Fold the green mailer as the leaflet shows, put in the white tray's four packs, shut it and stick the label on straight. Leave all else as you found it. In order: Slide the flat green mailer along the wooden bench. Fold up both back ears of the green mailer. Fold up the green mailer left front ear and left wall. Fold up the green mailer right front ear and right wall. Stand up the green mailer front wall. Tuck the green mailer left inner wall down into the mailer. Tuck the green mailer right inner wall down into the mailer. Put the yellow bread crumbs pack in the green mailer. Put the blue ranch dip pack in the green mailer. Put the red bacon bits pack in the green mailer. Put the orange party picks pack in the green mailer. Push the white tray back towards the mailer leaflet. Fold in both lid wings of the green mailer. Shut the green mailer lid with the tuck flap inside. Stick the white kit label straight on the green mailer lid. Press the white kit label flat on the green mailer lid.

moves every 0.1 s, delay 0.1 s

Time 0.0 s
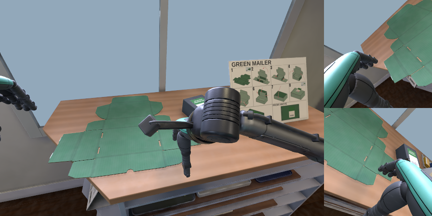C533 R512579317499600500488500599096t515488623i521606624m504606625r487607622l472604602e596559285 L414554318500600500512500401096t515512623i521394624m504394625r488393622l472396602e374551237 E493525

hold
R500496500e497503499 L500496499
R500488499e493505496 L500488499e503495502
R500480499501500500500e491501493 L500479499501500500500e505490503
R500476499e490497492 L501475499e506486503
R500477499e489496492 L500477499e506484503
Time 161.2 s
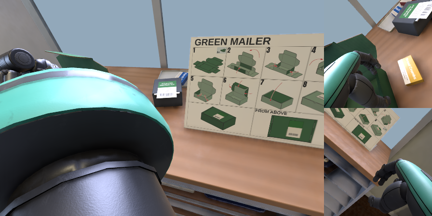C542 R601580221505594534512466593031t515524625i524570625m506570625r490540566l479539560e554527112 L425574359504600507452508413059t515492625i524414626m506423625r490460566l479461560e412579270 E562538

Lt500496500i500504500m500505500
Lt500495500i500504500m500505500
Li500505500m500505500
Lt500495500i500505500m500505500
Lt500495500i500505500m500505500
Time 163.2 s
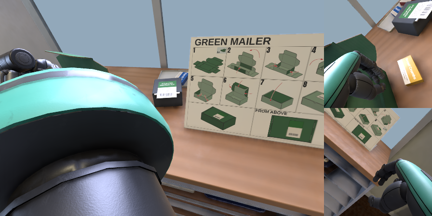C542 R601580221505594534512466593031t515524625i524570625m506570625r490540566l479539560e554527112 L426575359503600507450508414013t515468625i524440626m506439625r490460566l479461560e412579270 E562538

L518507499500504505500t500517500i500483499m500483500
L518507499500505505500t500518500i500484499m500483500
L517506499501505505500t500518500i500483500m500483500
L517506499501505504500t500518500i500483500m500483500
L517507499500505504500t500517499i500485500m500483500
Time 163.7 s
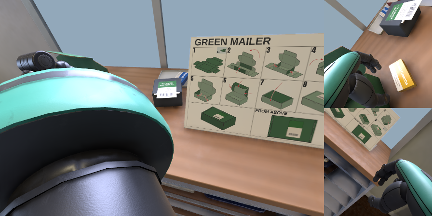C542 R601580221505594534512466593031t515524625i524570625m506570625r490540566l479539560e554527112 L435579358494600508443503418064t515492625i524414626m506414626r490460566l479461560e412580269 E562538

L515508499500504504500t500514498i500486498m500485499
L511508500500503503500
L507509501
L504511502501500501500m500499500
L503512503
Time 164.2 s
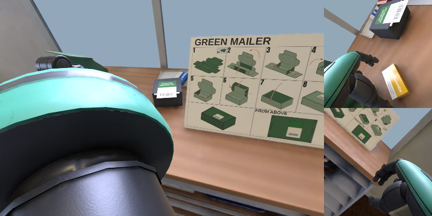C542 R601580221505594534512466593031t515524625i524570625m506570625r490540566l479539560e554527112 L442583358489599508438500422096t515512623i524395624m506394625r490460566l479461560e413580269 E562538

L502512503
L502512503
L502512503
L502512503
L502511502501500501500
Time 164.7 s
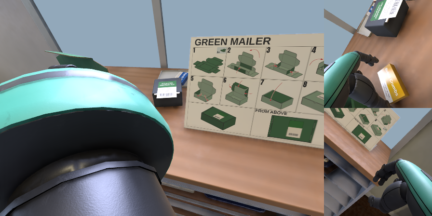C542 R601580221505594534512466593031t515524625i524570625m506570625r490540566l479539560e554527112 L443591360488599509438500422096t515512623i524395624m506393625r490460566l479461560e415583267 E562538

L502507501
hold
L500500500
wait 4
L499500500
hold
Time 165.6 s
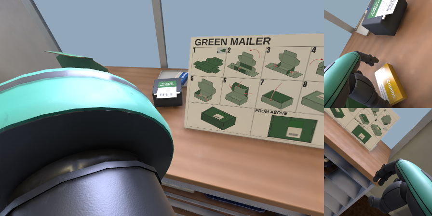C542 R601580221505594534512466593031t515524625i524570625m506570625r490540566l479539560e554527112 L444593361487599510438500422096t515512623i524395624m506393625r490460566l479461560e416583266 E562538

hold
hold
L500506500499501499500
L499514500498501497500
L499517500498501497500
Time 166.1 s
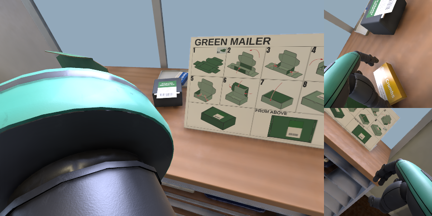C542 R601580221505594534512466593031t515524625i524570625m506570625r490540566l479539560e554527112 L443596361489599509437500422096t515512623i524395624m506393625r490460566l479461560e416584265 E562538

L499516499498501498500
L499509499
L500503500
hold
hold
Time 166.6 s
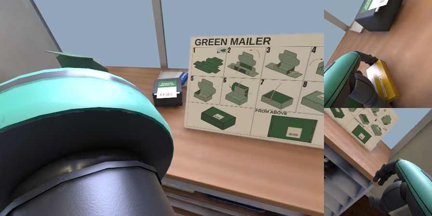C542 R601580221505594534512466593031t515524625i524570625m506570625r490540566l479539560e554527112 L443601360491599507437500423096t515512623i524395624m506394625r490460566l479461560e417585264 E562538

L500499500500500499500t500497501i500503501m500503500
Lt500495501i500505501m500506500
Li500505501
Lt500498500i500498499m500506500
Lt500498501m500506500
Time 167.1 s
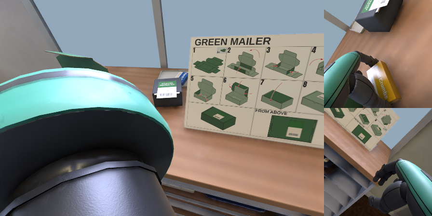C542 R601580221505594534512466593031t515524625i524570625m506570625r490540566l479539560e554527112 L443601360492599507437500423095t515510623i524400626m506400625r490460566l479461560e417585264 E562538

Lm500506500
Lm500506500
Lm500505500
Lt500499500m500501500
Lt500493502i499500500m500503500r500500499l500500499
Lt500487503i500503501m500505500r500500497l500500497
Lt500485503i500504501m500507500l501500497
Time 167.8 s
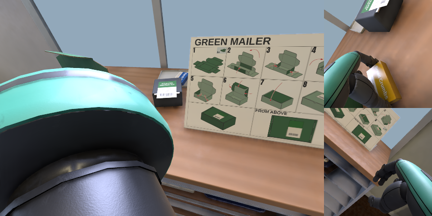C542 R601580221505594534512466593031t515524625i524570625m506570625r490540566l479539560e554527112 L443601360492599507437500423093t515511624i523400626m506406625r490460566l479461560e417585264 E562538

Lr500500497l501499497
Lt500487503i500506501m500511500r500500497l501499497
Lt499488502r500500497
Li500504501r500500497l500500498
hold
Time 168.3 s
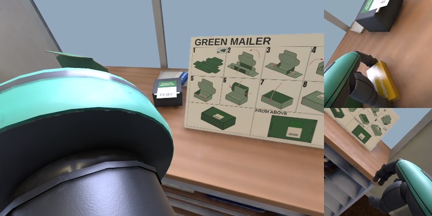C542 R601580221505594534512466593031t515524625i524570625m506570625r490540566l479539560e554527112 L443601360492599507437500423088t515507624i523403627m506406625r490460560l479460554e417585264 E562538

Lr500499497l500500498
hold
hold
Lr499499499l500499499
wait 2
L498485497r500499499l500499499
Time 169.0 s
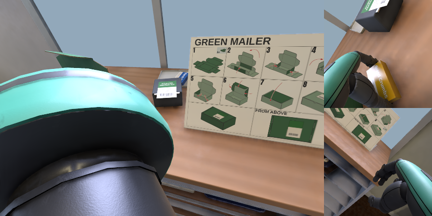C542 R601580221505594534512466593031t515524625i524570625m506570625r490540566l479539560e554527112 L443601360492599507437501423088t515507624i524402627m506406625r490459557l478459552e417585264 E562538

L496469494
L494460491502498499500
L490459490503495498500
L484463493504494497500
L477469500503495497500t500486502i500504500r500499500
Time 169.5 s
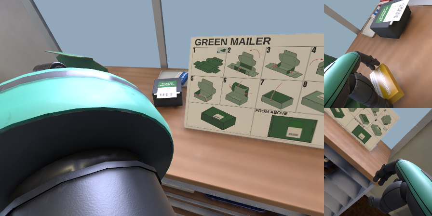C542 R601580221505594534512466593031t515524625i524570625m506570625r490540566l479539560e554527112 L438581357495599511441506419073t515498626i523405627m506415625r490458556l478458551e414581265 E562538

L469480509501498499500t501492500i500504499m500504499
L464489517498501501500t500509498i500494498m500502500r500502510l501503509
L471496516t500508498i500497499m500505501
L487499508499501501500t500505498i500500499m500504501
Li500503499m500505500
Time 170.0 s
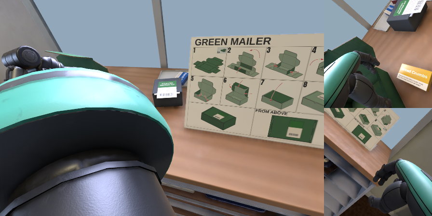C542 R601580221505594534512466593031t515524625i524570625m506570625r490540566l479539560e555527112 L424575362495599510442505419071t515499625i523405626m506421626r490460565l479462559e410576271 E562538

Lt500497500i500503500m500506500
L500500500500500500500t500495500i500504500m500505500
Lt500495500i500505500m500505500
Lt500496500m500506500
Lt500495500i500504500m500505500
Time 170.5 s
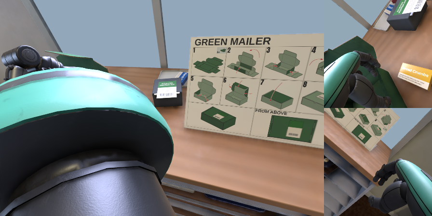C542 R601580221505594534512466593031t515524625i524570625m506570625r490540566l479539560e554527112 L424575362495599510442505419058t515494624i523412625m506429626r490460566l479461560e409576271 E562538

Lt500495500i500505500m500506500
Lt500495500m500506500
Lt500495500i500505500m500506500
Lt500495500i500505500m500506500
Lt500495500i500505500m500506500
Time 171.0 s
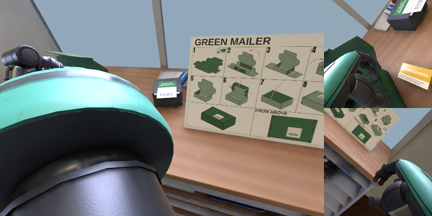C542 R601580221505594534512466593031t515524625i524570625m506570625r490540566l479539560e554527112 L424575362495599510442505419042t515486624i523419625m506439626r490460566l479461560e409576272 E562538

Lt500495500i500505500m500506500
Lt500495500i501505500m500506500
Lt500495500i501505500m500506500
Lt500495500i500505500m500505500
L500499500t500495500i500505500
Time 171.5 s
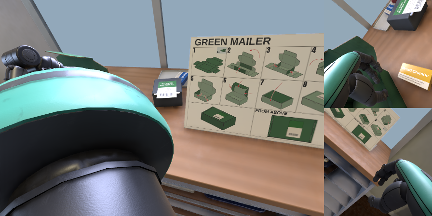C542 R601580221505594534512466593031t515524625i524570625m506570625r490540566l479539560e554527112 L424575362495599510442505419026t515479624i524427625m506448626r490460566l479461560e409576272 E562538

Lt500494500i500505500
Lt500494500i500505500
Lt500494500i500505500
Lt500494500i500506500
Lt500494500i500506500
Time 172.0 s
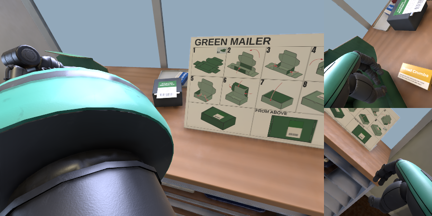C542 R601580221505594534512466593031t515524625i524570625m506570625r490540566l479539560e554527112 L424575362495599510442505419013t516470625i524435626m506449626r490460566l479461560e409576272 E562538

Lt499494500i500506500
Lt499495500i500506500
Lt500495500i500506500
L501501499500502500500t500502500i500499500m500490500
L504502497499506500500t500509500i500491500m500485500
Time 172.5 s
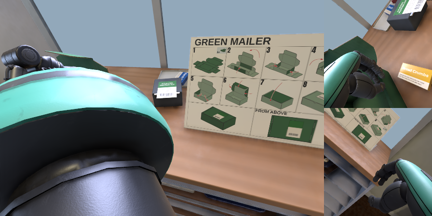C542 R601580221505594534512466593031t515524625i524570625m506570625r490540566l479539560e554527112 L424575362495599510441505419001t515463625i524443626m506449626r490460566l479461560e409576272 E562538

L506503495499510500500t500515500i500485500m500482500
L507504495499513500500t500517500i500483500m500482500
L508505494499513500500t500518500i500483500m500482500
L508504494499513501500t500518500i500483500m500482500
L508504495499513501500
